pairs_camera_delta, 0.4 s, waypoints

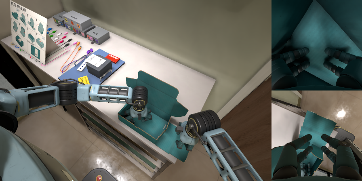R 200 204 625, -1 49 87, -22 85 -48, 23, tips 19 -20 131, 19 19 131, -19 20 131, -19 -19 131. L 12 157 793, -3 60 80, 100 -6 8, 32, tips 19 24 109, 19 -24 109, -19 -24 109, -19 24 109. Base. Camera 1591, 3 -61 -80

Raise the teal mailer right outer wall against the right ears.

R: position x=+79 y=+66 z=+4 rotation rx=+10.6 ry=-23.0 rz=-28.3 grip=-1 index index_x=+0 index_y=+0 index_z=+0 middle middle_x=+0 middle_y=+0 middle_z=+0 ring ring_x=+0 ring_y=-1 ring_z=+0 | L: position x=-1 y=+7 z=+10 rotation rx=+0.1 ry=-0.1 rz=+0.4 grip=+6 thumb thumb_x=+0 thumb_y=+3 thumb_z=+3 index index_x=+0 index_y=-4 index_z=+3 middle middle_x=+0 middle_y=-4 middle_z=+4 ring ring_x=+0 ring_y=+5 ring_z=+3 | base forward=+0 left=+0 turn_left=+0.0
